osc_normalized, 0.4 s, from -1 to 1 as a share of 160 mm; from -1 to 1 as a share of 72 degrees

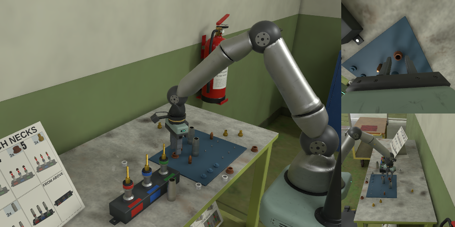R 511 143 863, 0 0 -100, 88 -47 0, 37. Base. Camera -137 1035 1525, 55 -72 -42, -79 -61 2

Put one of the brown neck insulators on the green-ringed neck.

[0.003, 0.005, -0.090, 0.000, 0.000, 0.000, 0.33, 0.000, 0.000, 0.000]
